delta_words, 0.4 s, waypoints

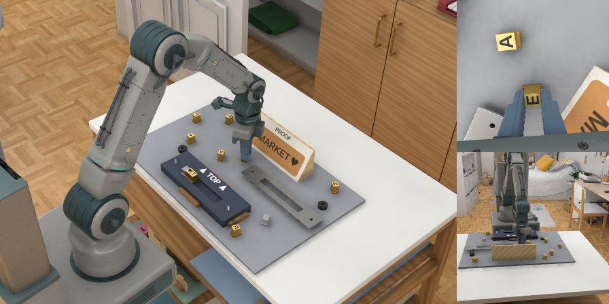R 50 1184 1344, 0 100 0, 32 0 95, 17. Camera 1218, 0 66 75, 100 0 0

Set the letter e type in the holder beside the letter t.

R left 31 up 46 near 30 cw 8 close 17
